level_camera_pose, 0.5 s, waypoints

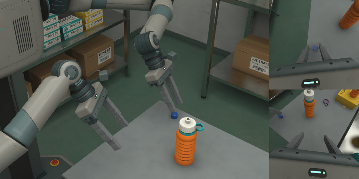R -47 787 862, 56 82 -10, -19 2 -98, 92. L 149 852 1094, 42 88 -22, -48 1 -88, 44. Camera 908, 0 58 81, 100 0 0
R488697466556582490481502402092 L537713523542588478452501412044

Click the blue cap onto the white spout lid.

R488697465 L537721522543588478454501411044
